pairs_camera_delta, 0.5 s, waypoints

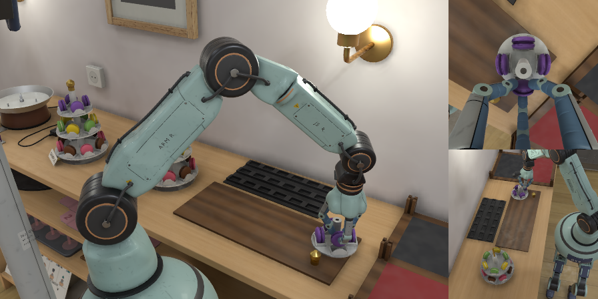R 291 209 1143, 1 81 59, 88 27 -39, 22, tips 0 -19 146, 16 9 146, -18 9 146. Base. Camera 1656, -1 -88 -48

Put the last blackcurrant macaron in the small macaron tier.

position x=+1 y=+15 z=+9 rotation rx=+0.1 ry=+0.0 rz=-0.1 grip=-15 thumb thumb_x=+0 thumb_y=+3 thumb_z=-1 index index_x=-3 index_y=-2 index_z=-1 middle middle_x=+5 middle_y=-2 middle_z=-1
